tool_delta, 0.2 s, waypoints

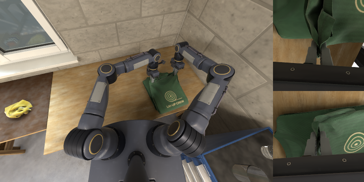R 324 668 544, 7 98 -19, 37 -20 -91, 7. L 127 666 465, 7 98 -19, 37 -20 -91, 7. Base. Head -2 61. Camera 1578, 0 88 48, 100 0 0

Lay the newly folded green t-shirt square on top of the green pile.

R500485517504501500498 L499484518504500500498 B500500500 E500500
